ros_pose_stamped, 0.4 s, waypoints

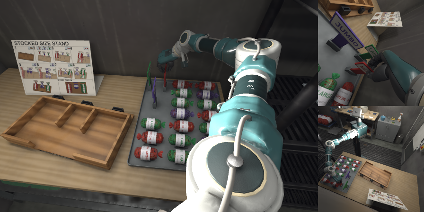R 474 -670 974, 16 -30 -94, 87 49 -1, 8, tips 15 35 125, 24 58 126, 6 58 126, -10 41 66, -21 39 60. Base. Head -55 48. Camera 97 -72 1476, 38 -54 -75, -82 -57 0
pose: {position: {x: 0.4742, y: -0.6701, z: 0.9740}, orientation: {x: 0.496, y: 0.851, z: -0.094, w: 0.146}}
gripper: {position: 0.0078}
thumb: {thumb_x: 0.0154, thumb_y: 0.0354, thumb_z: 0.1247}
index: {index_x: 0.0240, index_y: 0.0584, index_z: 0.1256}
middle: {middle_x: 0.0060, middle_y: 0.0579, middle_z: 0.1256}
ring: {ring_x: -0.0100, ring_y: 0.0406, ring_z: 0.0659}
little: {little_x: -0.0208, little_y: 0.0392, little_z: 0.0597}
base: {forward: 0.0000, left: 0.0000, turn_left: 0.000}
head: {pan: -0.960, tilt: 0.838}

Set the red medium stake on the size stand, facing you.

gripper: {position: 0.0000}
thumb: {thumb_x: 0.0154, thumb_y: 0.0428, thumb_z: 0.1231}
index: {index_x: 0.0233, index_y: 0.0525, index_z: 0.1250}
middle: {middle_x: 0.0061, middle_y: 0.0535, middle_z: 0.1250}
ring: {ring_x: -0.0102, ring_y: 0.0397, ring_z: 0.0663}
little: {little_x: -0.0212, little_y: 0.0393, little_z: 0.0598}
base: {forward: 0.0000, left: 0.0001, turn_left: 0.000}
head: {pan: -0.958, tilt: 0.837}
